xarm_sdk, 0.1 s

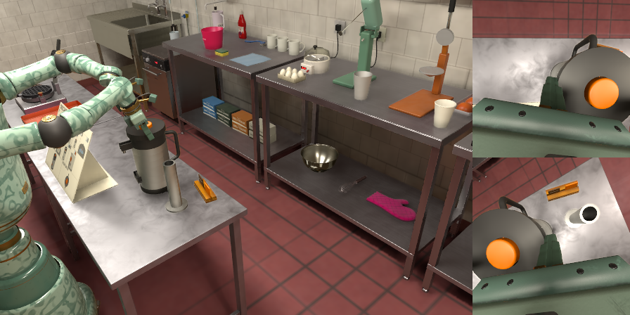R 614 38 273, 32 5 -95, 16 -99 0, 0. L 577 203 272, 33 8 -94, 20 -98 -1, 0. Base. Camera 679 -1271 925, 16 84 -52, 97 -23 -6
right.set_servo_cartesian([613.6, 38.4, 272.9, 180.0, -19.0, 9.5])
right.set_gripper_position(0)
left.set_servo_cartesian([577.1, 203.0, 271.5, -179.3, -20.0, 11.1])
left.set_gripper_position(0)
base.move(0.0, 0.0, 0.0)

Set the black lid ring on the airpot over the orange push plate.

right.set_servo_cartesian([613.0, 37.4, 269.7, 180.6, -18.6, 9.7])
right.set_gripper_position(1)
left.set_servo_cartesian([575.9, 203.6, 270.4, -179.8, -19.9, 10.6])
left.set_gripper_position(3)
base.move(0.0, -0.2, 0.0)
